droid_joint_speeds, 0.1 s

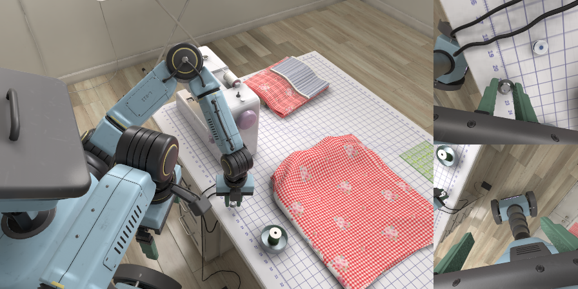R joints 137 6 -88 87 -43 98 -96, 289 43 385, 0 0 -100, 0 -100 0, 110. L joints -42 132 15 118 106 -47 149, 372 340 33, 0 0 -100, 96 28 0, 25. Torso joints 306. Camera 458 -229 958, -16 64 -75, 97 25 1

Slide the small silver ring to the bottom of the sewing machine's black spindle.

[0.00, 0.00, 0.00, -0.01, 0.00, 0.00, 0.00, 0.00, 0.68, -0.15, -0.02, 0.04, 0.41, -0.56, -0.15, 0.79, 0.000]
